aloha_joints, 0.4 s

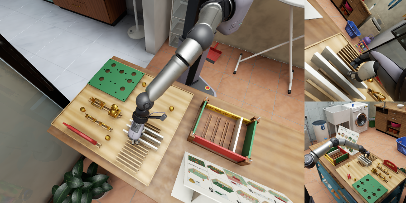R joints 119 49 -54 59 69 -26 -48, 323 -723 71, 1 0 -100, 47 -88 0, 15, tips 13 25 104, 20 54 106, 6 53 105, -9 33 55. Torso joints 748. Base. Camera 521 -757 748, -42 24 -88, 53 85 -3
[2.071, 0.856, -0.939, 1.037, 1.202, -0.460, -0.844, 0.19, 0.013, 0.025, 0.104, 0.020, 0.054, 0.106, 0.006, 0.053, 0.105, -0.009, 0.033, 0.055, 0.748, 0.000, 0.000, 0.000]

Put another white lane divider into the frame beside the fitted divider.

[2.012, 0.894, -0.862, 1.001, 1.203, -0.426, -0.859, 0.19, 0.012, 0.025, 0.104, 0.020, 0.053, 0.106, 0.006, 0.053, 0.105, -0.009, 0.034, 0.055, 0.748, 0.000, 0.000, 0.000]
